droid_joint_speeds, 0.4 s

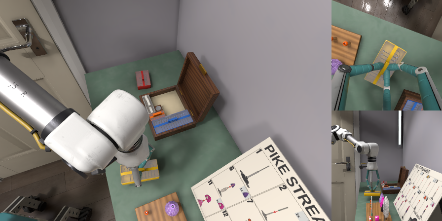R joints 143 0 94 121 57 68 46, 353 -587 69, 0 0 -100, 93 36 0, 3, tips 0 -14 198, 5 3 199, -4 3 199. Torso joints 175. Base. Camera 206 -689 645, 52 9 -85, 19 -98 1

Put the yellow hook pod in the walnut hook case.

[-0.14, 0.01, 0.13, -0.64, -0.02, 0.32, 0.44, 0.97, 0.000, 0.000, 0.000, 0.000, 0.000, 0.000, 0.000, 0.000, 0.000, 0.001, 0.000, 0.000, 0.000]
